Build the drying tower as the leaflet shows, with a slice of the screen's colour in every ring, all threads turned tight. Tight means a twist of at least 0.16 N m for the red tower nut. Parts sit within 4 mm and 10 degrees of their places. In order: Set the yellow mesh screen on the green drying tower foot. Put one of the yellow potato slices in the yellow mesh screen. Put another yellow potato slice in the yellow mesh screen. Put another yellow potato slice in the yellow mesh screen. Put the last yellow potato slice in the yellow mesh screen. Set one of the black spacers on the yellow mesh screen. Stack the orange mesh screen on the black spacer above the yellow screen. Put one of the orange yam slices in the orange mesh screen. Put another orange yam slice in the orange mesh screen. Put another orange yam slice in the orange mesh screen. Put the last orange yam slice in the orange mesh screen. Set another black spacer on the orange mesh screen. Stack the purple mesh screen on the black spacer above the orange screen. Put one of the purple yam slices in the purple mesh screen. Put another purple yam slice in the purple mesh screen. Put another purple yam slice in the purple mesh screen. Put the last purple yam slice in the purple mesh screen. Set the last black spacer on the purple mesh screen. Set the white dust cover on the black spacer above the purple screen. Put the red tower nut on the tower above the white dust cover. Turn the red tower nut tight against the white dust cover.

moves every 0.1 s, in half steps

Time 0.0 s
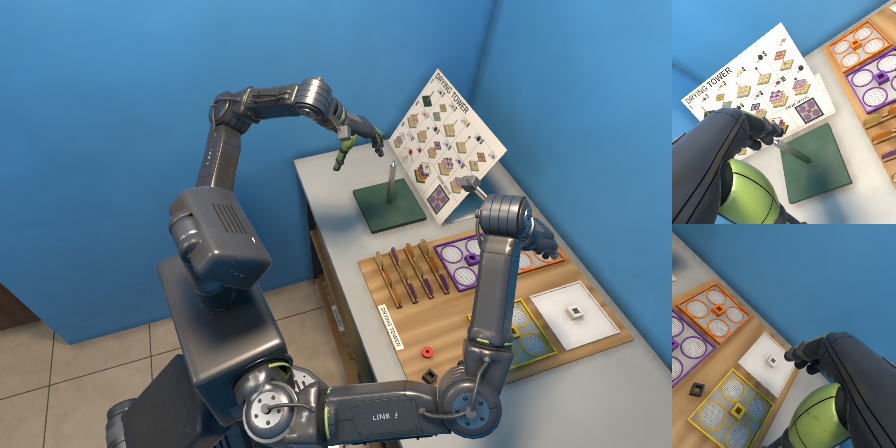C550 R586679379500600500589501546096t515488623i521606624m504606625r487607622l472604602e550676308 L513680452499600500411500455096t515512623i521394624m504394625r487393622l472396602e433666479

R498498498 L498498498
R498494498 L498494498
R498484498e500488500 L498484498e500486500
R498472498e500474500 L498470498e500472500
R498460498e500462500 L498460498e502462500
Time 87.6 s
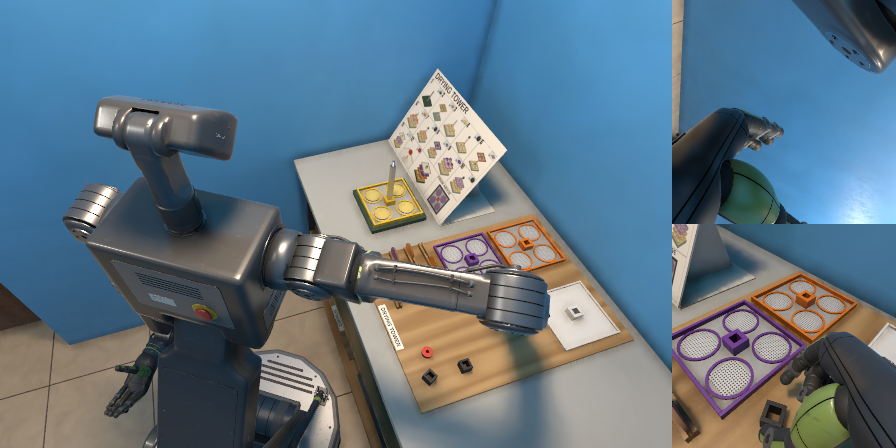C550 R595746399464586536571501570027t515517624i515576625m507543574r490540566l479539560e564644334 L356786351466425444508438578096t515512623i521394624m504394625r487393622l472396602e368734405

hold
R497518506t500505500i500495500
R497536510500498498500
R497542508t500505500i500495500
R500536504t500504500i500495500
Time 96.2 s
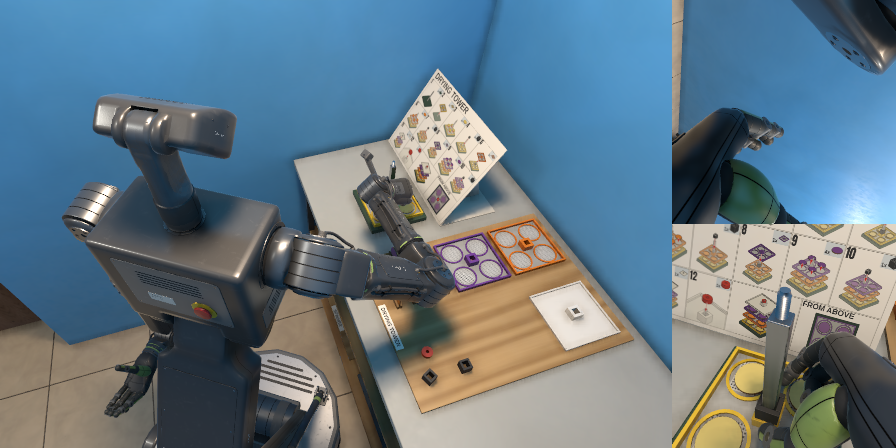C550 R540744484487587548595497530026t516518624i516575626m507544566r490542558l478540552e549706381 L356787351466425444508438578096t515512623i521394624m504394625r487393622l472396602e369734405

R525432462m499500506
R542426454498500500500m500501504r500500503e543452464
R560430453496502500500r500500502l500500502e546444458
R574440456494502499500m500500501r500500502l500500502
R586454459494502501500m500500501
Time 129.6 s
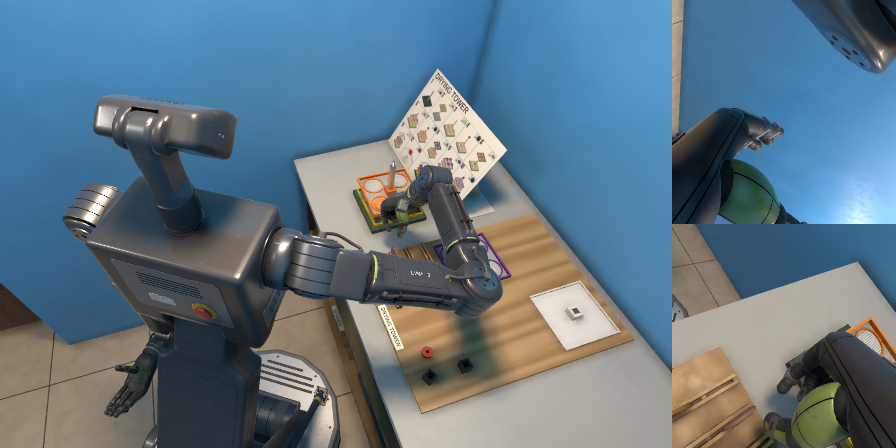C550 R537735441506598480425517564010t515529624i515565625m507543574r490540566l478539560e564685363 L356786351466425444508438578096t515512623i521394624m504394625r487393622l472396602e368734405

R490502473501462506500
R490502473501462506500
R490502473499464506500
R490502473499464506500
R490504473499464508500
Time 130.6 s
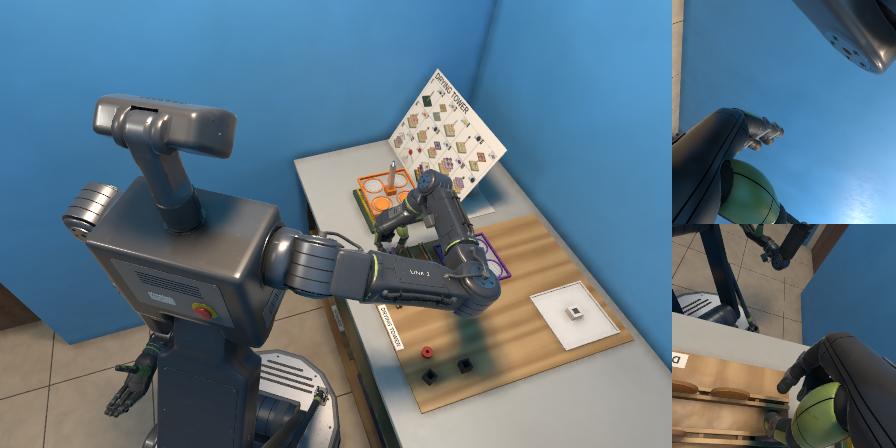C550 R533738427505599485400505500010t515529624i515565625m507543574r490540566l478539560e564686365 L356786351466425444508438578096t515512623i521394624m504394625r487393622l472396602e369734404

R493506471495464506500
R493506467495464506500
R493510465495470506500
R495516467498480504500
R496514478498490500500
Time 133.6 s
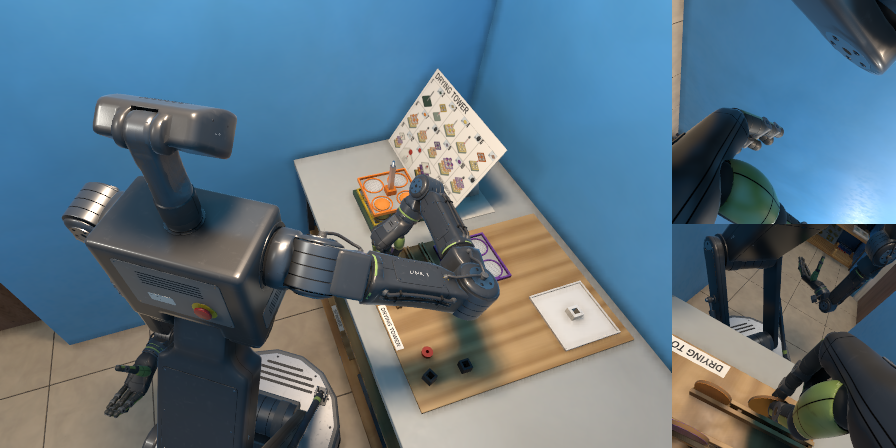C550 R532739417505598483405500468000t515540624i517553625m507543568r490540560l479539555e563687364 L356786351466425444508438578096t515512623i521394624m504394625r487393622l472396602e369734405

R489486515502500498500t502511496m500500497r500501497l500501498
R479474534507500495500
R467472555513498487500i502488496m500500497l500501498
R462478571522498480500
R463482575528498476500i502487495m500501498r499501499l500501498
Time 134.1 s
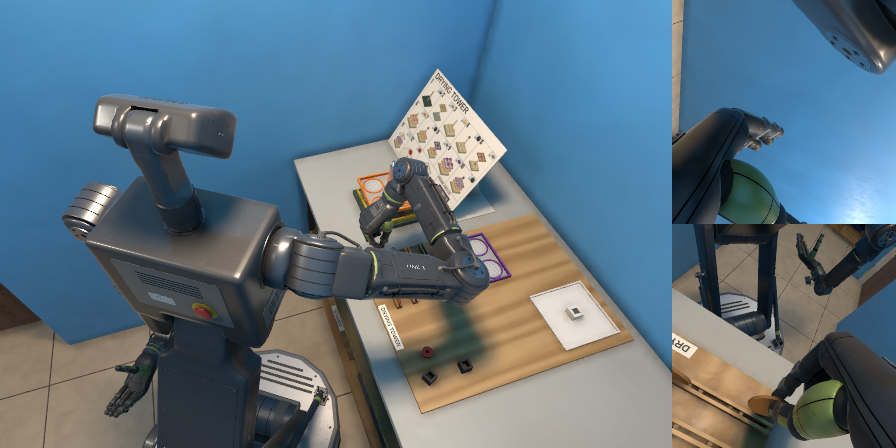C550 R525733431516599496406514468000t515541624i517553626m507543564r490541557l478541552e561689373 L356786351466425444508438578096t515512623i521394624m504394625r487393622l472396602e369734405

R467484573530498477500
R471484574530496477500
R473484576528496476500i501488496m500501499r500502499
R476484584526494474500
R480486595523492472500
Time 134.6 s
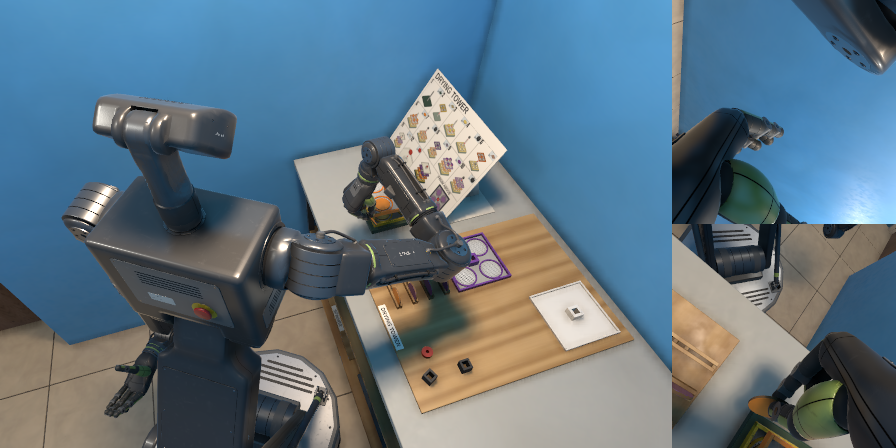C550 R519729453538590521414543471000t515540624i516553626m507545562r490543556l478542551e556691388 L356787351466425444508438578096t515512623i521394624m504394625r487393622l472396602e369734405

R485486601515488471500
R491486604509484471500
R499490604507482470500
R505496601504480472500
R514506590502484480500
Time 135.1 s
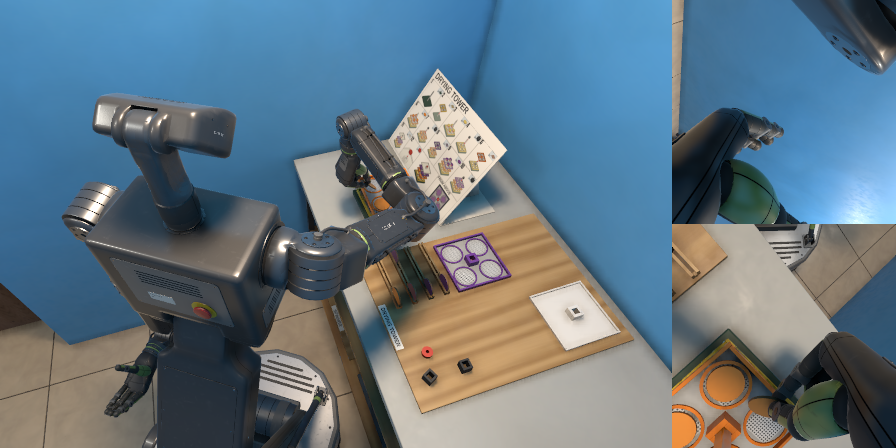C550 R519727482556576534434565463000t515540624i516553626m507545562r490543556l478542551e542687412 L356787351466425444508438578096t515512623i521394624m504394625r487393622l472396602e369734405

R522516574501488486500
R522524548
R516524524
R509516507500498500500
hold
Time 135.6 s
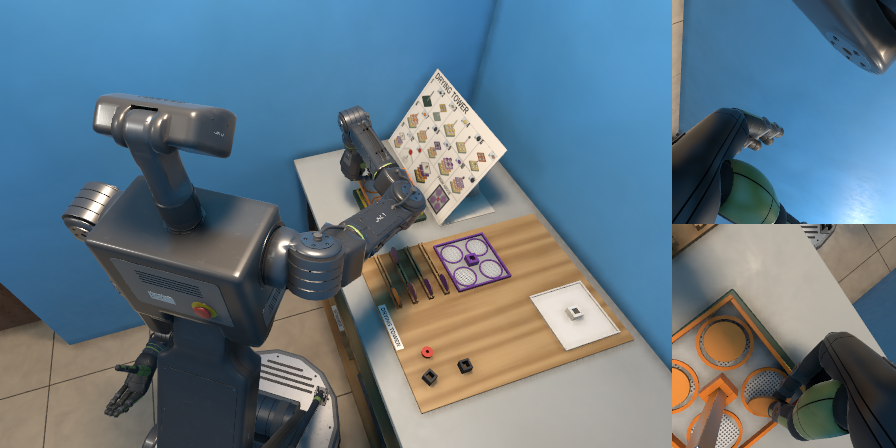C550 R523732492558573536438568460000t515540624i516553626m507545562r490543556l478542551e535685419 L356787351466425444508438578096t515512623i521394624m504394625r487393622l472396602e369734404

hold
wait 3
R502498496
R503498494
hold
hold
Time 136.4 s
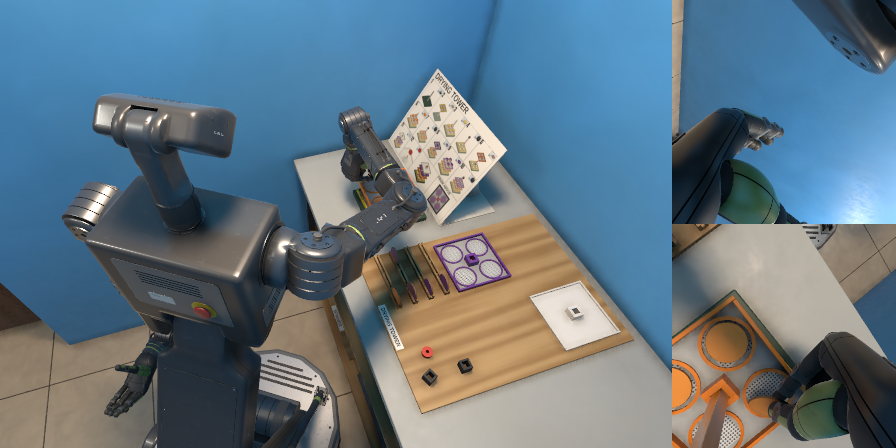C550 R523732491557573536438568460000t515540624i516553626m507545562r490543556l478542551e536685418 L356787351466425444508438578096t515512623i521394624m504394625r487393622l472396602e369734404

hold
R502510500t503512496
R504522502502500500500
R502526502
R502520500
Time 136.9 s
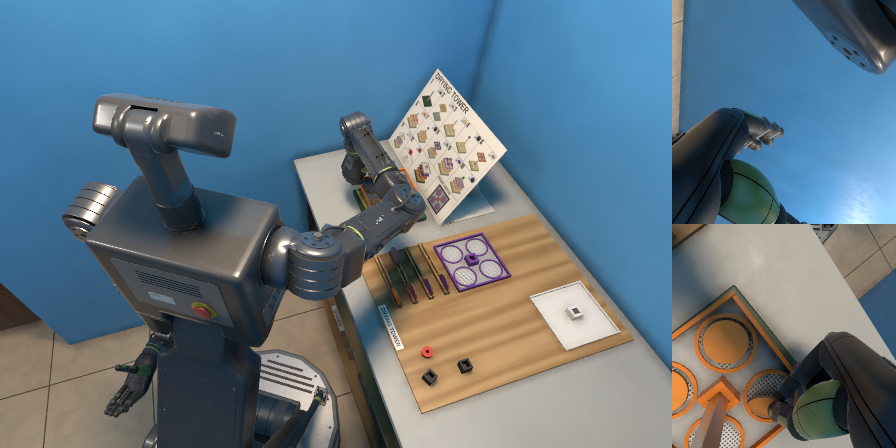C550 R524737492557573537438568461000t515540624i516553626m507545562r490543556l478542551e535687418 L356787351466425444508438578096t515512623i521394624m504394625r487393622l472396602e369734404

R500510498
hold
R500498498
hold
Rt502509497i502491497
Rt501503499i501497499
R502496500t500499500i500501500
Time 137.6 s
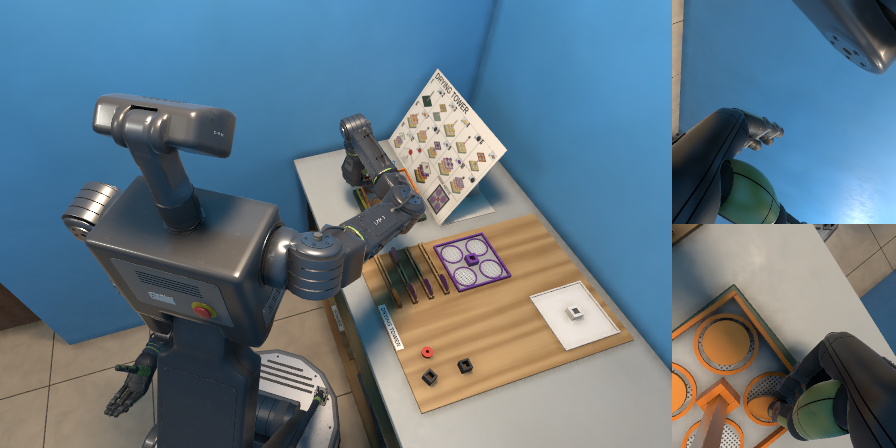C550 R524737492557573537438568461000t515540624i517554626m507545562r490543556l478542551e535687418 L356787351466425444508438578096t515512623i521394624m504394625r487393622l472396602e369734404

Rt500497500i499503500
Rt500495500i499504500
Rt500488500i498512499m500499505r500498503l500499504
R498496496t500491500i499510499m500499504r500497504l500499503
R487490489t500495500i499506499m500499507r500499505l501498505
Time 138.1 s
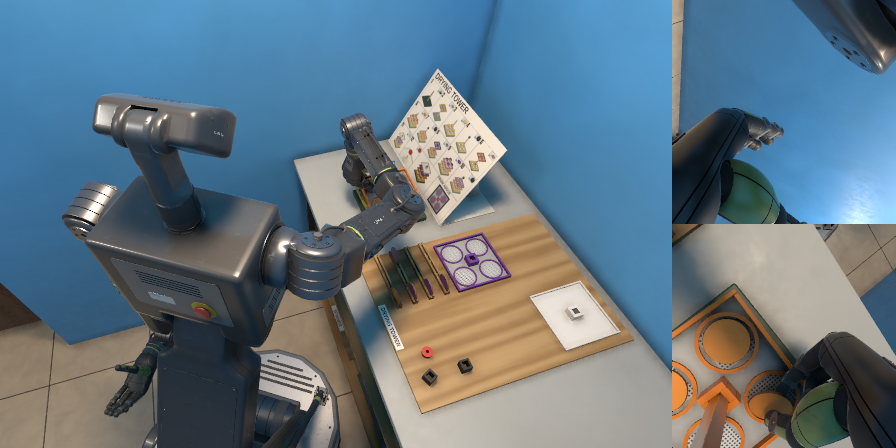C550 R524737492557573537438568461010t515529624i515564625m507544566r490541559l478541553e535687418 L356787351466425444508438578096t515512623i521394624m504394625r487393622l472396602e369734404

R476484480i500501500m500500504r500499503l500500503
R471476461m500501504l500500503e519498486
R475472440498502504500m499501503r500500502l500500503
R495484415495508512500r500500502l500500502
R513502401492514521500m500500502r500500502l501500501
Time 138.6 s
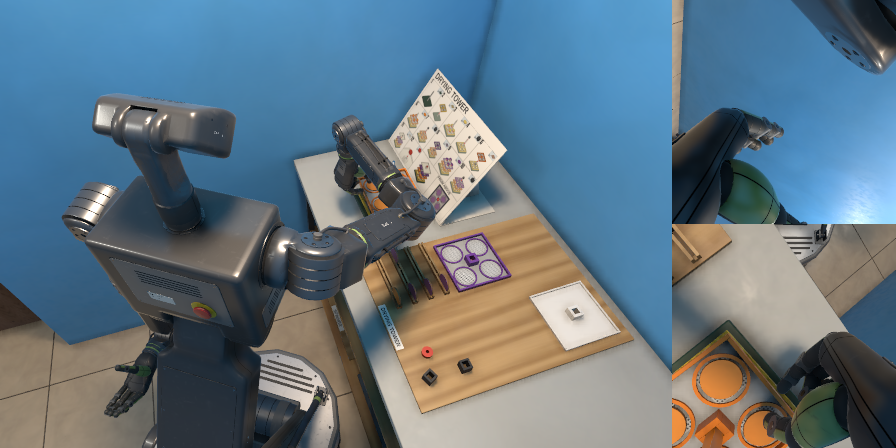C550 R518732482556575536436567461011t515529624i515565625m506545571r490540563l478540558e542688411 L356787351466425444508438578096t515512623i521394624m504394625r487393622l472396602e369734405

R526510394492516527500r500500502l501500501
R530512392493516532500r500500502
R530512394493516532500m500499501r500500502l500499501
R528510394489514531500
R528508394483512529500m500499501
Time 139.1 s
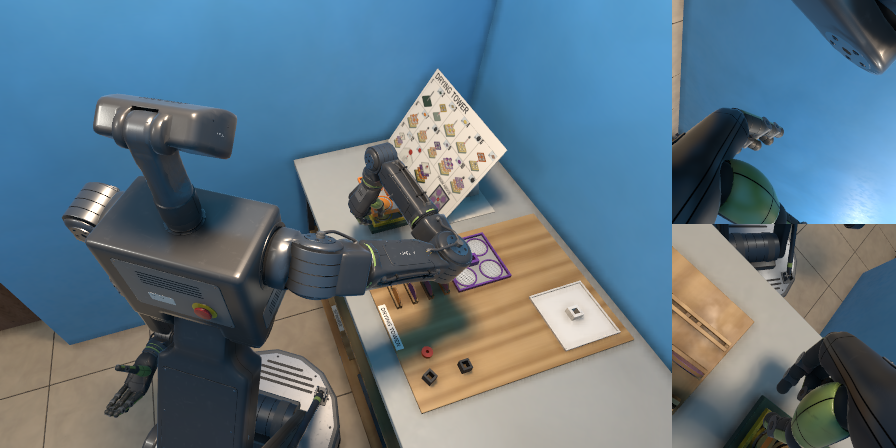C550 R525736451536590522415542468011t515529624i515565625m507544573r490540566l478539560e557691385 L356786351466425444508438578096t515512623i521394624m504394625r487393622l472396602e369734405

R529508396480510526500
R529508398476508524500
R527506400472508524500
R527506400470508521500
R527506402468508521500
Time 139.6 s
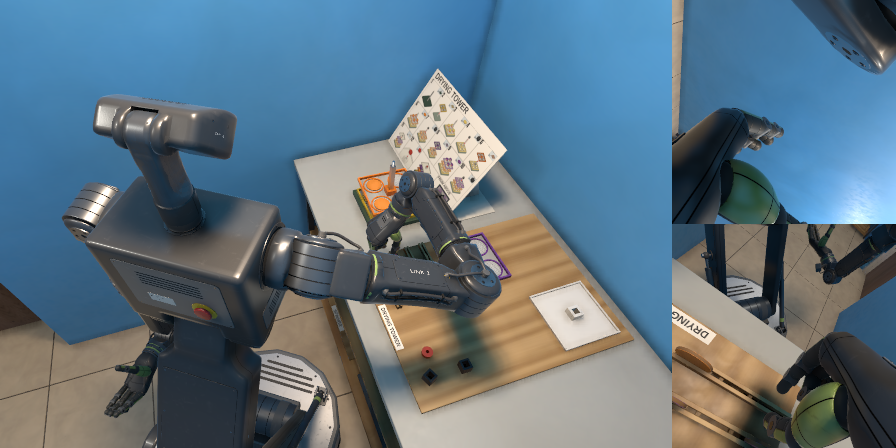C550 R532739422516599499406515469011t515529624i515565625m507543574r490540566l478539560e565685363 L356786351466425444508438578096t515512623i521394624m504394625r487393622l472396602e369734405

R524506410474504518500
R519506419483502513500
R513506441489502507500
R507506463
R502504482
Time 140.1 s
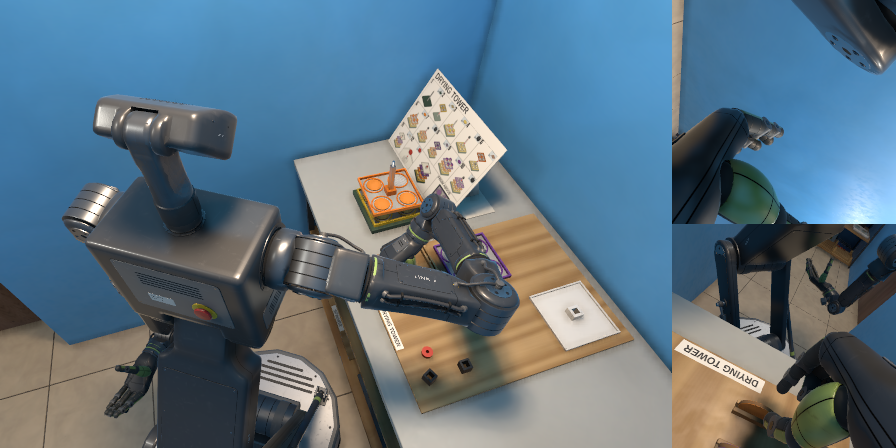C550 R537741403505599484405500470011t515529624i515565625m507543574r490540566l478539560e567676351 L356786351466425444508438578096t515512623i521394624m504394625r487393622l472396602e369734405

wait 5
R498498502
hold
hold
R498498502
hold
R498502502t500505500i500495500
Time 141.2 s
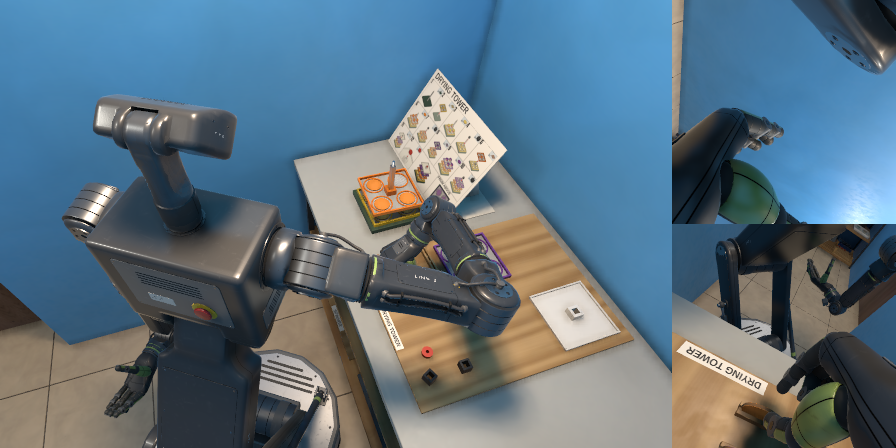C550 R536741402505599484405500470011t515529624i515565625m507543574r490540566l478539560e567676351 L356786351466425444508438578096t515512623i521394624m504394625r487393622l472396602e369734405

R500514500
R500528500498500500500t500505500i501495500
R500532500t500505500i501495500
R498530500t500504500i501495500
R498518500t500505500i500495500
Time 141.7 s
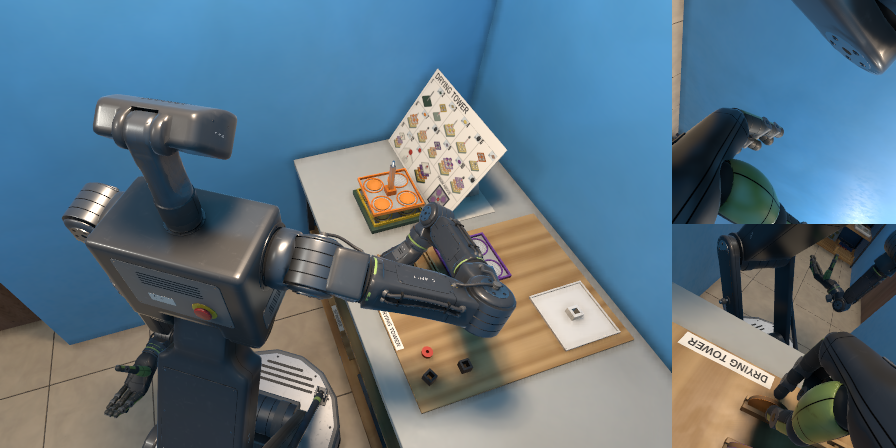C550 R537748402505598483404500470000t515536624i516557626m507543574r490540566l478539560e566679352 L356786351466425444508438578096t515512623i521394624m504394625r487393622l472396602e369734405

R498508502t500505500i500495500
Rt500505500i501495500
Rt500502499i501496499
R500496500t500506497i501492497m500500499r500500498l501500499
R500490500t501511495i502489495m500500497r500500497l501500497
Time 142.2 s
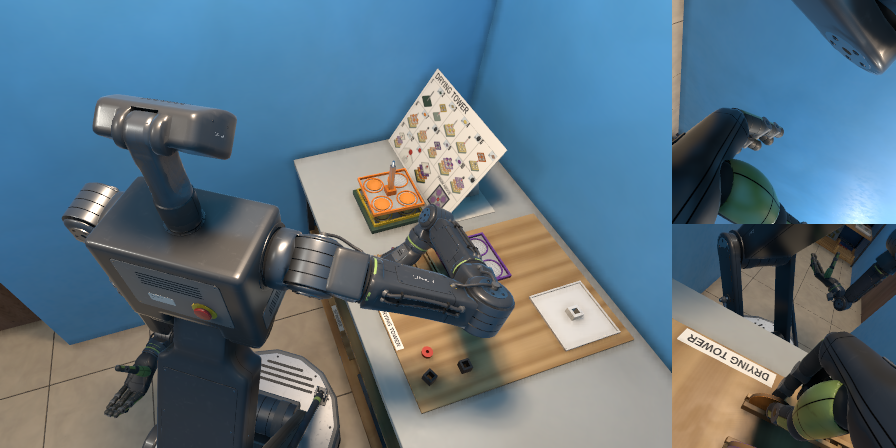C550 R537749402505598483404500470000t515539625i517553626m507543574r490540566l479539559e566680352 L356787351466425444508438578096t515512623i521394624m504394625r487393622l472396602e369734405

R498478500t501512496r500500497
R498466500i502489496m500500497r500500497l501500497
R498456500m500500497r500500497
R498452500m500500497r500500497l501501498
R498468500m500500497r500500497l500500498
